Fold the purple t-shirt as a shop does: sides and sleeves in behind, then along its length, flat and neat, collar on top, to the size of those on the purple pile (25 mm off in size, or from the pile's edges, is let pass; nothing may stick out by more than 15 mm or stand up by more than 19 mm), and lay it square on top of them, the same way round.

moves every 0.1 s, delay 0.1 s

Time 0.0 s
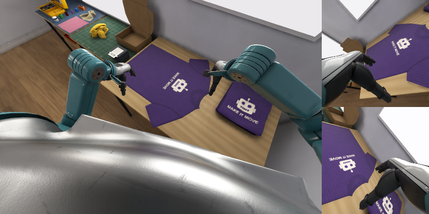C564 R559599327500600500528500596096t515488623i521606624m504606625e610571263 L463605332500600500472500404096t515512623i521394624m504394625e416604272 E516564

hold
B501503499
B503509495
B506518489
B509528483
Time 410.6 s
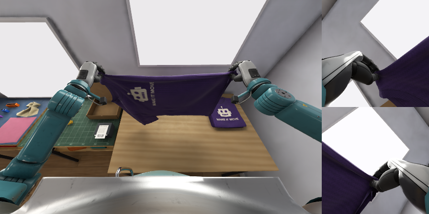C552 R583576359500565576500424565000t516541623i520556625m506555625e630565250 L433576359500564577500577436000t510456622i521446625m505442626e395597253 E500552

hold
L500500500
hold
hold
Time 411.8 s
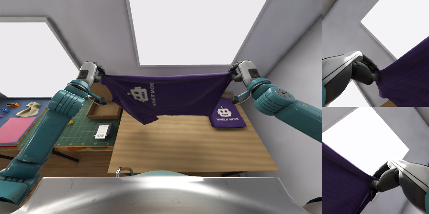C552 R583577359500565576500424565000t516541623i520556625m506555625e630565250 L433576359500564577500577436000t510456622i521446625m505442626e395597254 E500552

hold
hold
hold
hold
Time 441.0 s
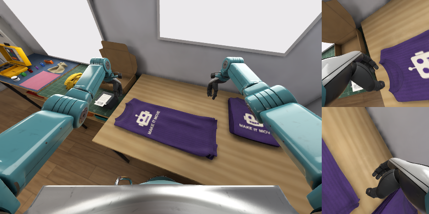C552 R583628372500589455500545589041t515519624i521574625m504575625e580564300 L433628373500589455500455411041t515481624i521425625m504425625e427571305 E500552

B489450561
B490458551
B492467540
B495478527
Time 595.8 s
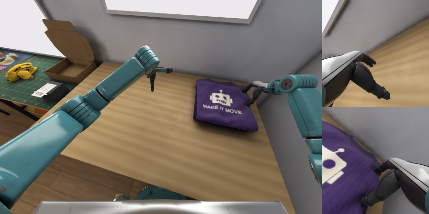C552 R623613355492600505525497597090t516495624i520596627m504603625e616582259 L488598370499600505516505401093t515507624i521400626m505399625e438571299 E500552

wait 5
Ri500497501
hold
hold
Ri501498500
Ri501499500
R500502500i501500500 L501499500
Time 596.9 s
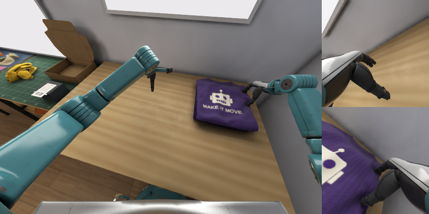C552 R623613355492600505525497597090t516495624i521596627m504603625e616582259 L488598370499600505516505401093t515507624i521400626m505399625e438571299 E500552

R500499500t500499499i500501499m500501500 L501496500
R500494500499500501500t500501500m500499500 L503492501501501500500
R500488500t500498499i500503499m500502500 L506487501503503500500
R502483499500500502500t500497501 L508482501504504500500t500498500m500501500
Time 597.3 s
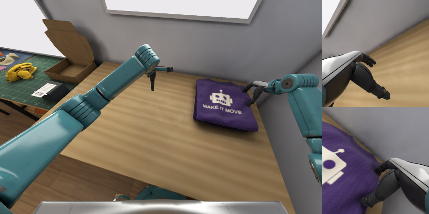C552 R623612355492600504525498597091t516494623i521597626m504604625e616582259 L489596370499600506516506401093t515507624i521400626m505399625e438570300 E500552

R503482497501500503500t500495500i500505499 L509479500504503501500t500494502i500503501m500503501
R503484494502500505500i500505499 L510479500503503501500t500498500i500503500
R504486489502500506500t500497500i500505499 L510480500503504500500t500493501i500504501m500503500
R506488483503500508500 L510480500503504500500t500503499i500498499m499500500
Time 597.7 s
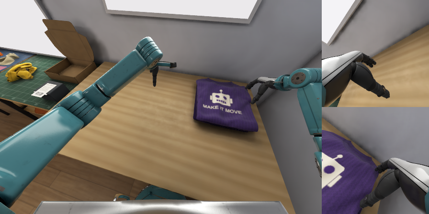C552 R623605354487599505525498597096t516490623i521603625m504605625e618579259 L493588371498599511511511401087t515504625i521402626m505401626e439567301 E500552

R507490479503501509500 L512481499504504500500t500501500i500499500
R507492478503501510500 L512483499503503500500t500490501i500507501m500504500
R505495482502500508500 L508488499502502500500t500499500i500502500m500502500
R503497489502500505500 L504493499501501500500t500492501i500505501m500503500
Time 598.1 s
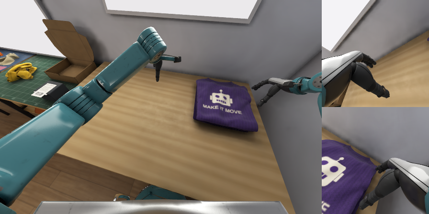C552 R625601346475596510527497596096t516488623i521606624m504605625e621580250 L497580371499599516505516401084t515502625i521403626m504403626e441564302 E500552

R502499495 L502497500501501500500t500507499i500495499m500499500
Lt500501500i500499500m500501500
Lt501488501i500508501m500506500
Lt501472499i499518501m500510499
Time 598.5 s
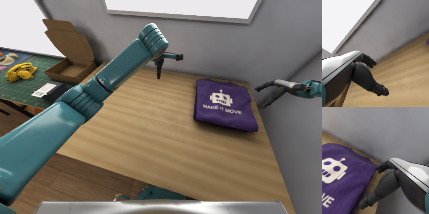C552 R626600343471595512527496596096t516488623i521606624m504605625e622580247 L499578370500598517504517402081t515501625i521404626m504405626e442563302 E500552

Lt501472498i499517500m500509499
R498502499499500498500 Lt500515498i500491498m500494500
R495504498497500497500 Lt499524499i501486498m500492500
R491507497496500495500 Lt499524499i501486498m500492500
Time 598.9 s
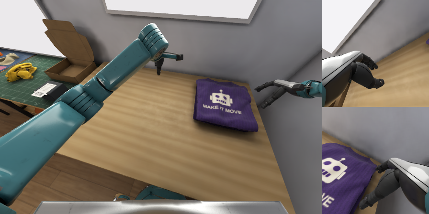C552 R626600343472595511527496596096t516488623i521606624m504605625e622580247 L498578370500598517504517402048t516478625i520418627m504412625e442563302 E500552

R490509497495500493500 Li500495499m500497500
R489511497495500492500
R491511498496500493500
R493513499497500494500
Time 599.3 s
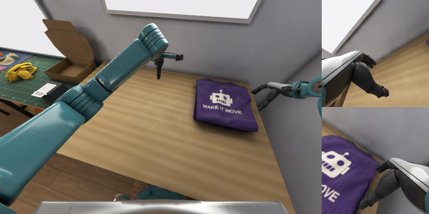C552 R622604341481598505527500596096t516488623i521606624m504605625e622580247 L498578370500598517504517402082t515502624i521404625m504404625e442563302 E500552

R494514501497500495500
R495515501497500496500
R497514501498500497500
R498510500499500498500
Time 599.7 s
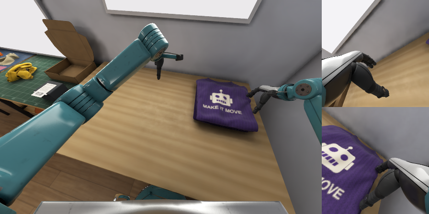C552 R620609341488599500527503596096t516488623i521606624m504605625e621581248 L498578370500598517504517402083t515502624i521404625m504404625e442563302 E500552

R499507500
hold
Rt499500500
hold
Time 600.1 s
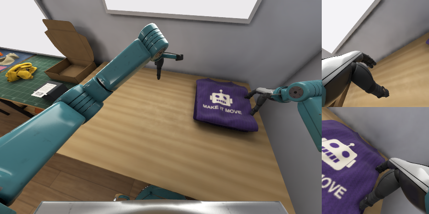C552 R620612341490600499527503596096t516488623i521606624m504605625e620582248 L498578370500598517504517402083t515502624i521404625m504404625e442563302 E500552

hold
Rt500501500
R500499500
R500496500t501501500
R500491500501500501500t501500500
R501485500502500502500
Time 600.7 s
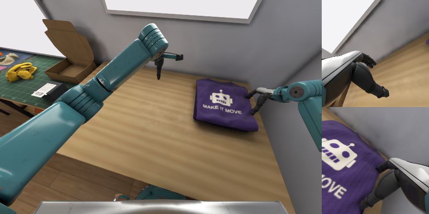C552 R620612341490600499527503596096t515489623i521606624m504605625e620582248 L498578370500598517504517402083t515502624i521404625m504404625e442563302 E500552

R502481499503500503500t500499500
R506480497504500505500
R510482495504500507500
R515483494505500509500
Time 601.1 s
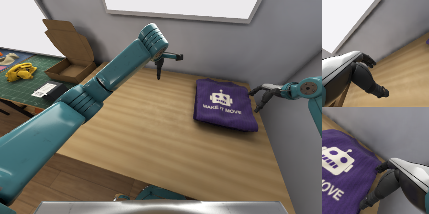C552 R621605341486599503527501596096t515488623i521606624m504605625e622580247 L498578370500598517504517402083t515502624i521404625m504404625e442563302 E500552

R516486493505500510500
R515490494504500508500
R510494496503500505500
R505497498502500503500
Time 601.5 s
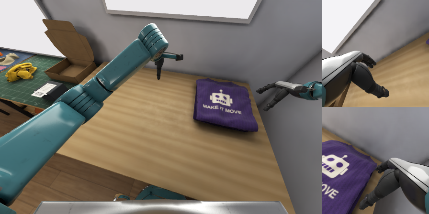C552 R626599338473596510527497596096t515488623i521606624m504605625e623579243 L498578370500598517504517402083t515502624i521404625m504404625e442563302 E500552

hold
hold
R501500502500499499500t500501500i500499500
R502500503501499499500t500506502i500496501m500498500
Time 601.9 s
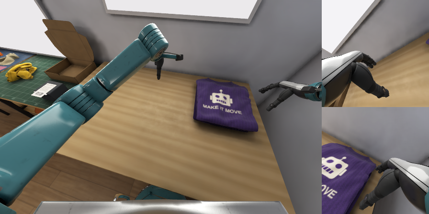C552 R627598338471595512527496596096t515488623i521606624m504605625e623580243 L498578370500598517504517402083t515502624i521404625m504404625e442563302 E500552

R504500505502499499500t500502501i500499501
R505501507503498498500t500510502i500494502
R507501510505497498500t500522503i499485503m500494501
R509500512506497497500t500504500i500494500m500495500
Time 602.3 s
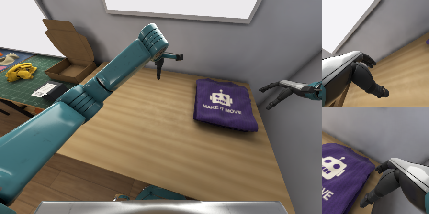C552 R629598340472595514525493597096t515492624i521603625m504604625e623579244 L498578370500598517504517402083t515502624i521404625m504404625e442563302 E500552

R511501515507496496500i500498498
R511501517509495496500t500493497i500500497m500495499
R511501517509495496500t500499499i500501499
R510501516509496496500t500505500i500496500m500493500
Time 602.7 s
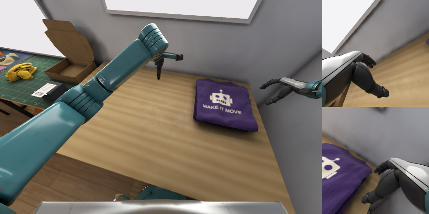C552 R633598346476594522518482597082t515498625i521593626m504598625e622580247 L498578370500598517504517402083t515502624i521404625m504404625e442563302 E500552

R509502516509496497500t500505500i500495500
R507503516510496497500t500507500i500496500m500495500
R506502516510496497500t500504500i500496500m500495500
R505503515509495497500t500504500i500495500m500495500
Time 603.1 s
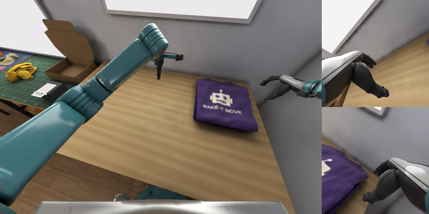C552 R637599353478592533511469594071t515504624i521588625m504591625e620581251 L498578370500598517504517402083t515502624i521404625m504404625e442563302 E500552

R504504515509495497500t500504500m500495500
R503505514510496497500t500504500i500496500m500495500
R503506514510496498500t500504500i500496500m500495500
R503508514509496498500t500504500i500495500m500495500
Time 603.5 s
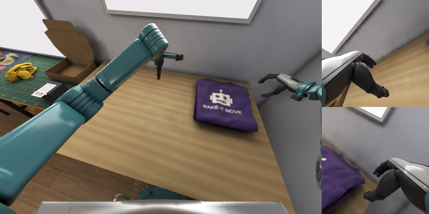C552 R639600360480588544503456590060t515509624i521583625m504585625e617582256 L498578370500598517504517402083t515502624i521404625m504404625e442563302 E500552

R502509514509496498500t500504500m500495500
R501510513510496498500t500504500i500497500m500496500
R501510512510496498500t500504500
R501510512509496498500t500509499i500493499m500497499
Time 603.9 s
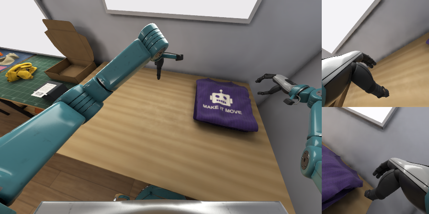C552 R640604366479581554496444583051t515513624i521578625m504579625e613583263 L498578370500598517504517402083t515502624i521404625m504404625e442563302 E500552

R500510511508497499500t501520497i500486498m500493499
R499509509507497499500t500502500i500499500m500499500
R498508507505498499500t500494501i500506501
R498505506504498500500m500503501
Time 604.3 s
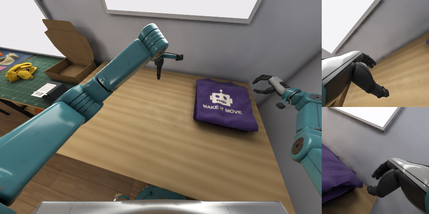C552 R640607371477574563491434575029t516527623i521569624m504574625e610579271 L498578370500598517504517402083t515502624i521404625m504404625e442563302 E500552

R499504504503499500500
R500502502
hold
R500500500
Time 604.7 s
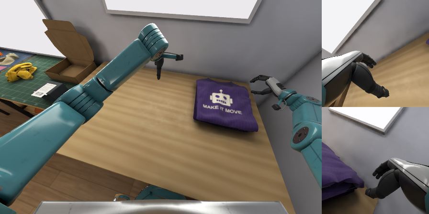C552 R639609373476571566490431571045t515517625i521577626m504577625e610574275 L498578370500598517504517402083t515502624i521404625m504404625e442563302 E500552

R500500500500500500500
hold
hold
R500500501
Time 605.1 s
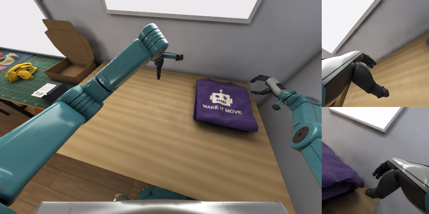C552 R639609373476571566490431571045t515517625i521577626m504577625e610574276 L498578370500598517504517402083t515502624i521404625m504404625e442563302 E500552

R499501501500501500500
R499502502500502500500
R498504504500503500500
R496503506500504500500
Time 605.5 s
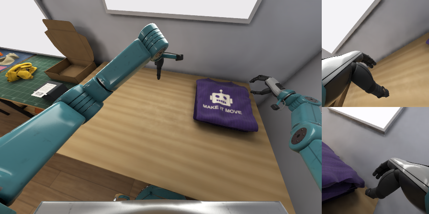C552 R639610374477571566491431572045t515517625i521577626m504577625e609575275 L498578370500598517504517402083t515502624i521404625m504404625e442563302 E500552

R495503506500504500500
R495502506500503500500
R495501506
R494500506
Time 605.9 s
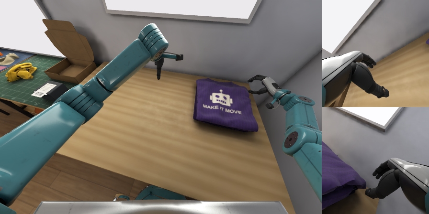C552 R638611376480571567494431572045t515517625i521577626m504577625e607579274 L498578370500598517504517402083t515502624i521404625m504404625e442563302 E500552

R494500506
R493499506
R493499506
R493499505
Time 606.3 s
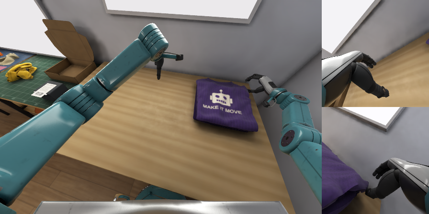C552 R635611379480571567495431572045t515517625i521577626m504577625e605579276 L498578370500598517504517402083t515502624i521404625m504404625e442563302 E500552

R493499504
R492499503
R492498503
R493498502
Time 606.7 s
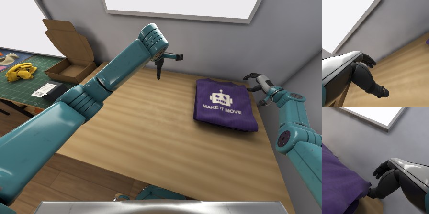C552 R632610380481571567495431572045t515516625i521577626m504577625e604581276 L498578370500598517504517402083t515502624i521404625m504404625e442563302 E500552

R495498502
R496499501t501501500
R498499501
hold
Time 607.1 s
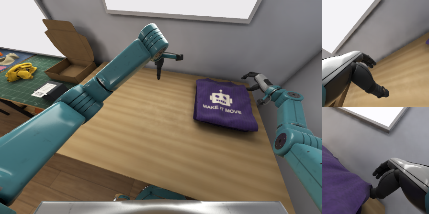C552 R630609381480571567495431572045t515516625i521577626m504577625e603583275 L498578370500598517504517402083t515502624i521404625m504404625e442563302 E500552

hold
R500500500
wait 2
R500501500
R500502500
hold
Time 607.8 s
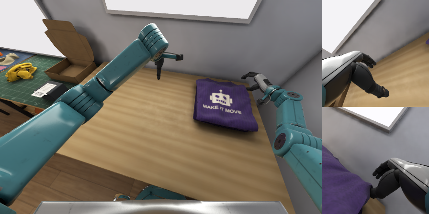C552 R629609381480571567495431572045t515517625i521577626m504577625e603583275 L498578370500598517504517402083t515502624i521404625m504404625e442563302 E500552

Rt500499500
hold
hold
R500501500
R500502500
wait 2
R501500499t500498500
R502499498
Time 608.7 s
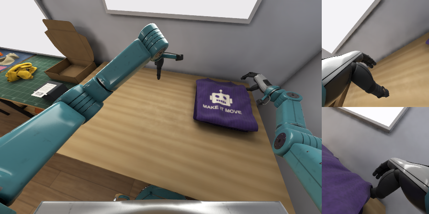C552 R630610381480571567495431572044t515518624i521577626m504577625e603583275 L498578370500598517504517402083t515502624i521404625m504404625e442564302 E500552

R504498496
R507498494t500498500
R509499493t500499500
R510500492t500501500
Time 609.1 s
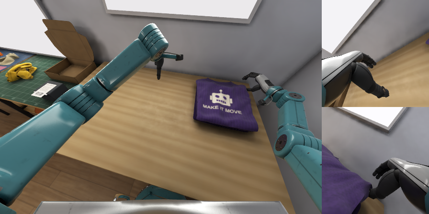C552 R631609380481572567495431572046t515516624i521577626m504577625e603583274 L498578370500598517504517402083t515502624i521404625m504404625e442564302 E500552

R510500491t500501500
R511500491
R510499491
R509499491
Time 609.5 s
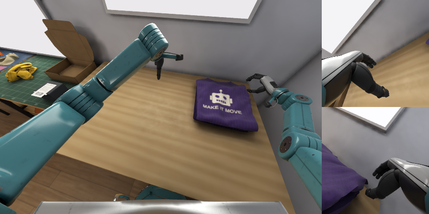C552 R636609376481571567495431572045t515516624i521577626m504577625e606583272 L498578370500598517504517402083t515502624i521404625m504404625e442563302 E500552

R508498491500499500500
R507497491
R505497493500499500500
R503498496
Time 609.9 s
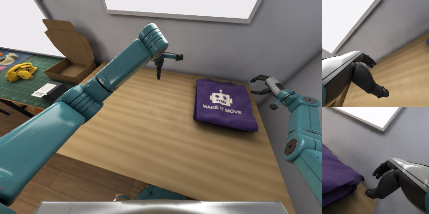C552 R639608372480571567494431572045t515516624i521577626m504577625e608583270 L498578370500598517504517402083t515502624i521404625m504404625e442563302 E500552

R502499499
hold
hold
hold
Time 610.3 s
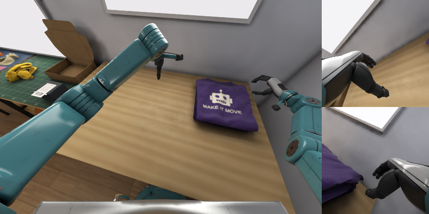C552 R640608371480571567494431572045t515516624i521577626m504577625e608583269 L498578370500598517504517402083t515502624i521404625m504404625e442563302 E500552

R500499499499500500500m500501500
R501497498498500500500t500499500i500501500m500502500
R502494496496501500500
R503492494493502500500t500498500i500502500m500502500
R502490491491503501500t500497500i500503500m500503500
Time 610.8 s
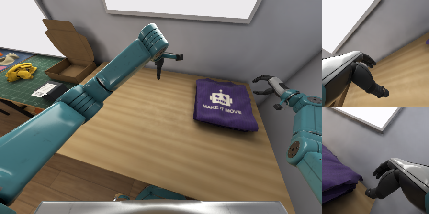C552 R640607370480573565494433574047t515516624i521578626m504578626e609583268 L498578370500598517504517402083t515502624i521404625m504404625e442563302 E500552

R501487488489504502500m500502500e514500479
R499487485488504502500t500495500i500504500m500504500
R498487484488505502500t500498500i500502500m500502500
R496488483488505503500t500494500i500505500m500505500
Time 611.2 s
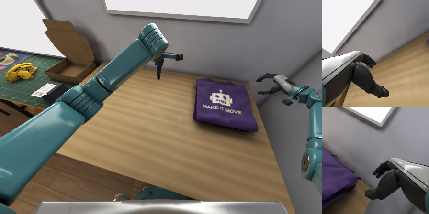C552 R641602365482582554499445584053t515513624i521581626m504581626e614583260 L498578370500598517504517402083t515502624i521404625m504404625e442563302 E500552

R495489482488505503500t500498500i500502500m500502500
R493490480488505504500t500494500i500506500m500506500
R492490478489506504500t500498500i500502500m500502500
R490490476489506504500t500493500i500507500m500507500
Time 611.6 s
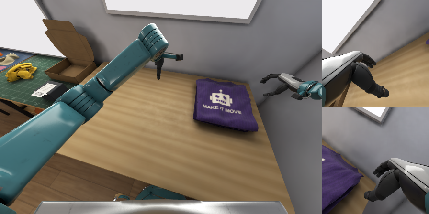C552 R639598357482590540508461592062t515508624i521585626m504585626e620581252 L498578370500599517504517402083t515502624i521404625m504404625e442564302 E500552

R488490474489506504500t500497500i500502500m500502500
R486491471489506505500t500493500i500507500m500507500
R484492470489506505500t500497500i500503500m500503500
R486493473490505504500t500493500i500507500m500507500
